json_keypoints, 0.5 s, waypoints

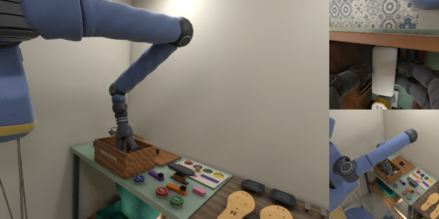R 548 -182 68, -3 -35 -93, 10 93 -36, 37, tips 0 -30 177, 15 29 178, -15 30 178. Base. Camera -37 -796 421, 81 58 -11, 58 -81 7
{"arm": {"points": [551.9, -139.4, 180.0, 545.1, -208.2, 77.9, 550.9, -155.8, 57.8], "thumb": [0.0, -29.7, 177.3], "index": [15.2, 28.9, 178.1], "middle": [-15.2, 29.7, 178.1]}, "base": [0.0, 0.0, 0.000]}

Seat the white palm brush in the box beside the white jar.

{"arm": {"points": [553.0, -139.1, 174.5, 546.6, -200.8, 69.7, 551.0, -161.8, 54.9], "thumb": [0.0, -21.9, 175.3], "index": [15.2, 18.7, 175.2], "middle": [-15.2, 23.2, 176.5]}, "base": [0.1, 0.0, 0.001]}
